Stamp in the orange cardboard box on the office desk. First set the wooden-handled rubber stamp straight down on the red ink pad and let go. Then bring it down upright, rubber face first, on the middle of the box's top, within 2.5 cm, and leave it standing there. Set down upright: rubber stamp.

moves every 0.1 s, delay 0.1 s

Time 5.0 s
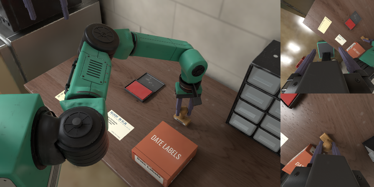C548 R539681392500600500600500502029e473596378 L437594408500600500600500503080e392559354

R466485531
R463488535
R461491536
R461494536
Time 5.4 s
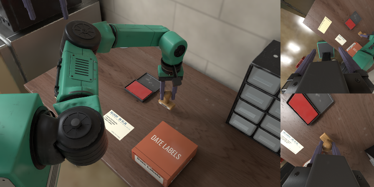C548 R524675407500600500600500502029e463593377 L437594408500600500600500503080e392559354

R461497536
R462499535
R467500530
R473502525e500504500
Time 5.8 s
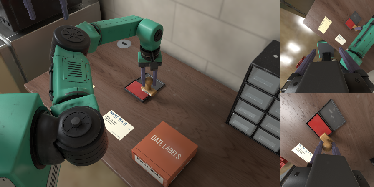C548 R507674423500600499600500502029e456596376 L437594408500600500600500503080e392559354

R479505519
R486505513
R493503506
hold
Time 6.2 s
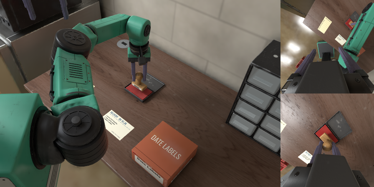C548 R499677431500600499600500502029e456598376 L437594408500600500600500503080e392559354

R499499499
hold
R499500498
R499505498
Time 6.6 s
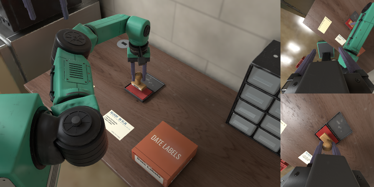C548 R499677431500600500600500502029e456599376 L437594408500600500600500503080e392559354

R499509499
R500509499
R500508499
R499506499
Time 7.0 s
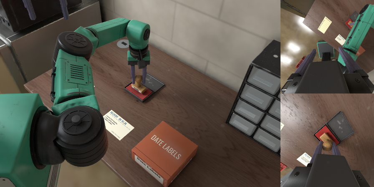C548 R499681431500600500600500502029e457601376 L437594408500600500600500503080e392559354

R499503499
hold
hold
hold
R499502499500500500540
